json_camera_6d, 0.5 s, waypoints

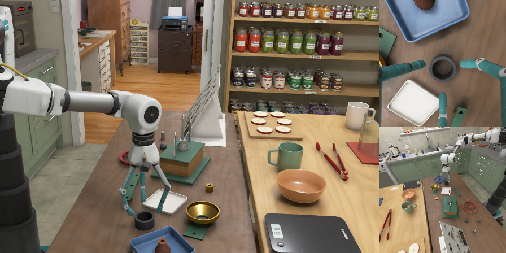R -129 230 1147, -3 93 37, -94 -15 30, 72, tips 0 -42 200, 37 21 200, -37 21 199. Base. Camera 700, 3 -93 -37
{"arm": {"position": [-0.129, 0.230, 1.147], "rotation": [-0.332, 0.336, -0.881, -0.943, -0.146, 0.299], "gripper": 0.072, "thumb": [0.000, -0.042, 0.200], "index": [0.037, 0.021, 0.200], "middle": [-0.037, 0.021, 0.199]}, "base": [0.000, 0.000, 0.000]}

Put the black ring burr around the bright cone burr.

{"arm": {"position": [-0.131, 0.252, 1.156], "rotation": [-0.332, 0.336, -0.881, -0.943, -0.146, 0.300], "gripper": 0.071, "thumb": [0.000, -0.042, 0.200], "index": [0.035, 0.020, 0.200], "middle": [-0.036, 0.021, 0.199]}, "base": [0.000, 0.000, 0.000]}
